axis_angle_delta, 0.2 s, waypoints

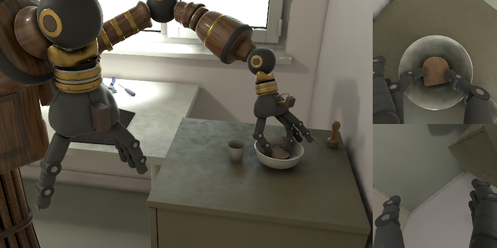R 666 16 257, 0 0 -100, 0 100 0, 126, tips 0 -75 145, 23 74 147, 0 74 147, -23 74 147. L 599 597 47, 44 -13 -89, -31 -95 -2, 37, tips 0 29 145, 23 -90 139, 0 -26 147, -23 -90 139. Camera 1117 -204 598, -66 59 -46, 67 74 0

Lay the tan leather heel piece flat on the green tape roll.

right position: -0.1 0.2 0.0; rotation: 0.01 0.05 1.00 0.1
left position: -0.3 0.2 0.1; gripper: 2.3; thumb: 0.0 -0.4 -0.1; index: 0.0 0.1 0.1; middle: 0.0 0.6 -0.1; ring: 0.0 0.1 0.1
